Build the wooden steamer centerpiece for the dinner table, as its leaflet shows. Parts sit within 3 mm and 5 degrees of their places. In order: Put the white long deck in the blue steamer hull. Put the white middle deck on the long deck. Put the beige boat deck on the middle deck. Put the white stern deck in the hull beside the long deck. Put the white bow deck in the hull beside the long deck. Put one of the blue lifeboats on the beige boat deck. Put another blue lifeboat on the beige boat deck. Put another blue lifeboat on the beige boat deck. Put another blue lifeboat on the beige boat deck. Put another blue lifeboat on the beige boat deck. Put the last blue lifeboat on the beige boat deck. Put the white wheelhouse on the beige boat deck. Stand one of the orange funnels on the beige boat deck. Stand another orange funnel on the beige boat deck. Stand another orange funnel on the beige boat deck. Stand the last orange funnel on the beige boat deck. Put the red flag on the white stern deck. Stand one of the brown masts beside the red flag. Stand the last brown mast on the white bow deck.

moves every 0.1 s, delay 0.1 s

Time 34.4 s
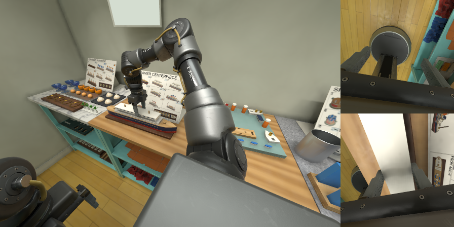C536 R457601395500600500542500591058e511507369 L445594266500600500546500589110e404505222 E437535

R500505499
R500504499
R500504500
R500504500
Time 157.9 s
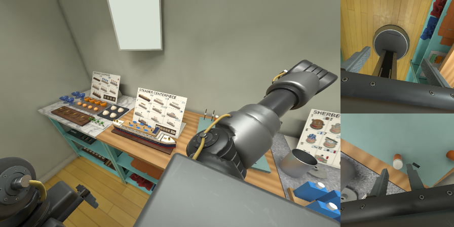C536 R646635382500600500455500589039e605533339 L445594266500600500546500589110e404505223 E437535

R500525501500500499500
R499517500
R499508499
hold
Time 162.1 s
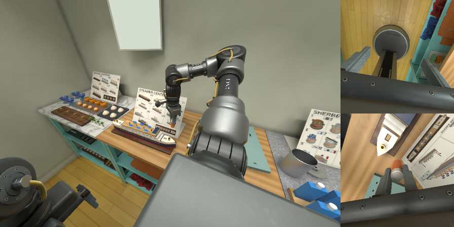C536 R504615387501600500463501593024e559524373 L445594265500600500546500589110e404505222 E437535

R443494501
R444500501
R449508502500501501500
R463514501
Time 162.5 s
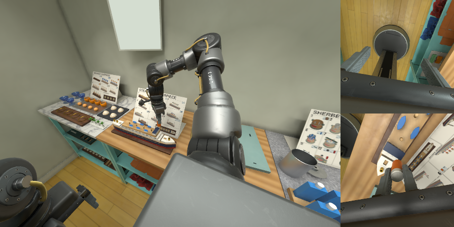C536 R482613388501600499464501593024e535516375 L445595266500600500546500589110e404505223 E437535

R480515501
R493511501
hold
R500500500
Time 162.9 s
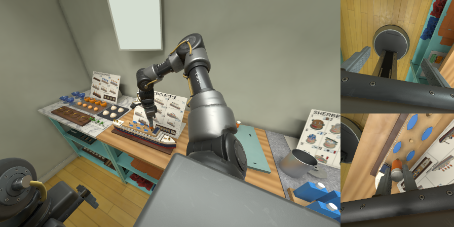C536 R472619388501600499465501594024e524517376 L445595265500600500546500589110e404505222 E437535

hold
R499500500
hold
R500502500501499501500
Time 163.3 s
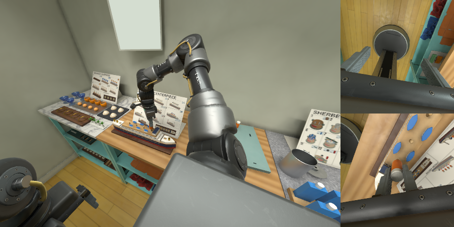C536 R472619389500600499464501593024e524517376 L445595266500600500546500589110e404505223 E437535

R500504500
R500504500
R499504500
R499504500
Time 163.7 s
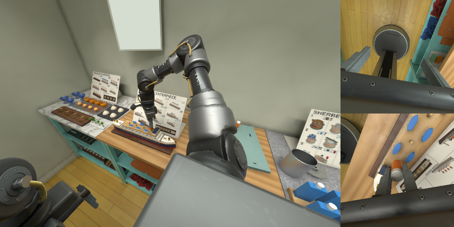C536 R471621389499600500464499593024e523518377 L444595265500600500546500589110e404505222 E437535

R500504499
R500504499
R500505500
R500505500
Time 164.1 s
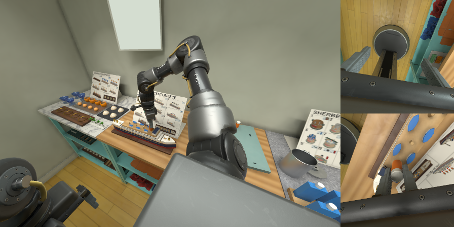C536 R471622389500600501464499593024e523519377 L445595266500600500546500589110e404505223 E437535

R500505500
R500505500
R500504500
R500503499
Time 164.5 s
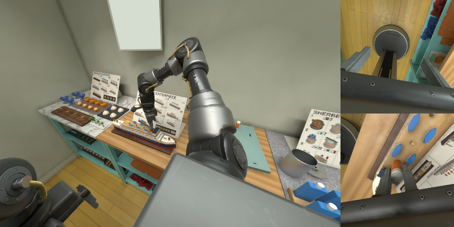C536 R471625389500600500464500593024e522520377 L445595265500600500546500589110e404505222 E437535

R500502499
hold
R500501500
hold
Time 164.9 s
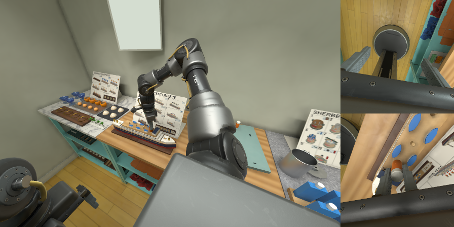C536 R471626389500600500464500593024e522521378 L445595266500600500546500589110e404505223 E437535

hold
R500500500500500500513
hold
hold
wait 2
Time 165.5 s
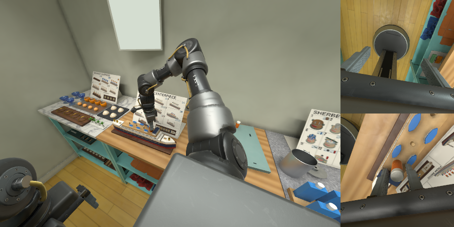C536 R471626389500600500464500593037e522521378 L445595265500600500546500589110e404505222 E437535

R500495499
R500488500
R500482500
R501479500500500500503
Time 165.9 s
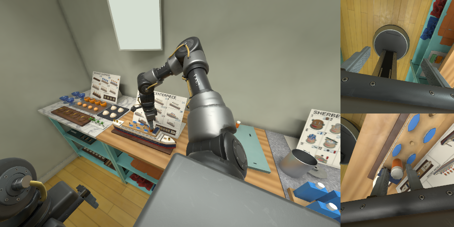C536 R471623389500600500464500593037e523520377 L445595265500600500546500589110e404505222 E437535

R512481502
R530486505500500499500
R546493509501499499500
R554499511501499498500
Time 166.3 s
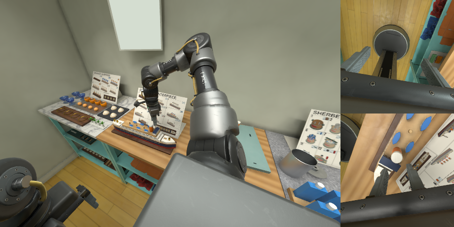C536 R479616390500600500464500593040e530516376 L445595266500600500546500589110e404505223 E437535

R556503511
R556505511501499498500
R556506510501499497500e547516493
R556506510501499497500e537501487
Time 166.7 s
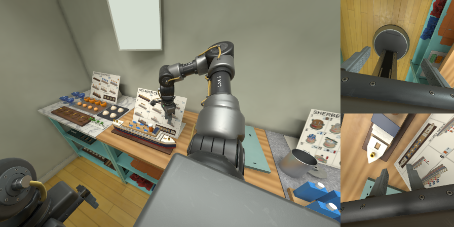C536 R502617395502600502462499593040e551522375 L445595265500600500546500589110e404505222 E437535

R556506511e532491483
R557505511501499498500e529487481
R557506510501499498500
R557506510501499497500
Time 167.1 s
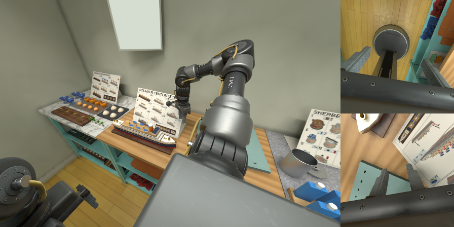C536 R525619399504600502461499592040e566521369 L445594266500600500546500589110e404505222 E437535

R557506511
R557506511501499498500
R556506511501499498500
R556505511501499498500
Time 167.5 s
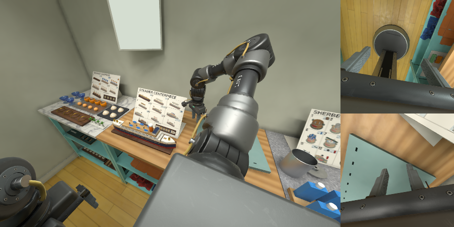C536 R548622403507600503460500591040e575517362 L445594265500600500546500589110e404505222 E437535

R556505511501499498500
R556506511501499498500
R556506511501499498500
R555506510501499498500
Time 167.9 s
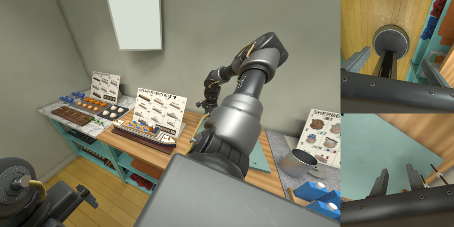C536 R572625408509600504458500591040e580516358 L445594266500600500546500589110e404505222 E437535

R555506510501499498500
R555506510501499498500
R556506511501499498500
R556505511501499498500
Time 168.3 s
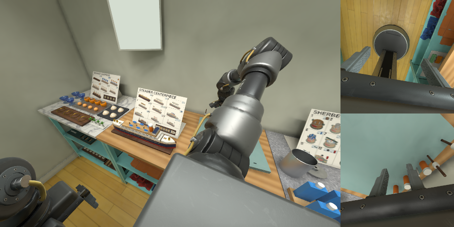C536 R595627412511599505457500590040e583519357 L445594266500600500546500589110e404505222 E437535

R556505511501499498500
R556506511501499498500
R554506511501500498500
R551506510501500498500
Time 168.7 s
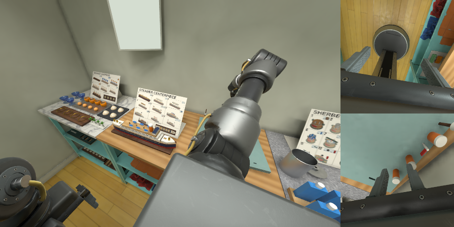C536 R618630416513599506456500590040e585527359 L445594265500600500546500589110e404505222 E437535

R541504509
R529503506501499499500
R516501503
R506500501501500499500
